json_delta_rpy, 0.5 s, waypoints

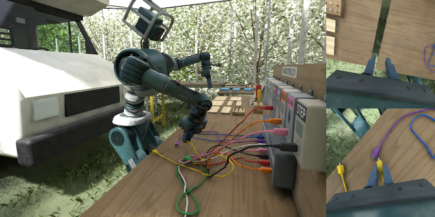R 321 -244 48, -39 32 -86, 63 78 0, 14. L 338 374 231, 20 0 -98, -1 -100 0, 28. Base. Camera 550 -1180 368, -33 93 -18, 94 34 -2

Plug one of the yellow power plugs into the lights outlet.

{"right": {"position": {"x": 75.1, "y": 55.8, "z": 10.0}, "rotation": {"roll": 0.2, "pitch": -0.1, "yaw": -36.1}, "grip": 0.00}, "left": {"position": {"x": -0.1, "y": -0.3, "z": 0.3}}}
